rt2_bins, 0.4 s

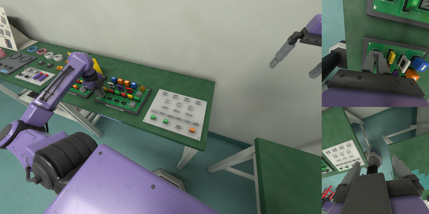R 568 -189 321, 0 0 -100, 0 -100 0, 94. L 355 541 36, 0 1 -100, 99 12 1, 14. Camera 112 30 541, 51 27 -81, 46 -89 0

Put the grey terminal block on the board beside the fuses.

0 128 128 128 128 128 128 0 128 128 136 128 128 128 190
